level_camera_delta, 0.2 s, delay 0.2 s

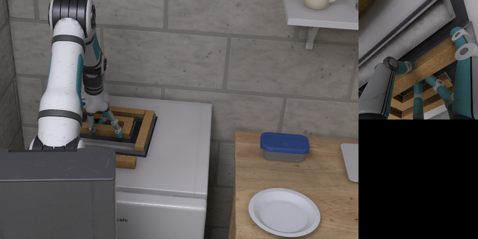R -227 1123 1642, -2 99 12, 13 -12 98, 28, tips 0 -24 146, 89 -29 145, 13 17 145, -12 17 145, -89 -29 145. Base. Camera 2016, 3 55 83, 100 -5 0

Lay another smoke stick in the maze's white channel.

R499508501498500497485t500517491i500500500m501489496r497488496l499501500 B500500500
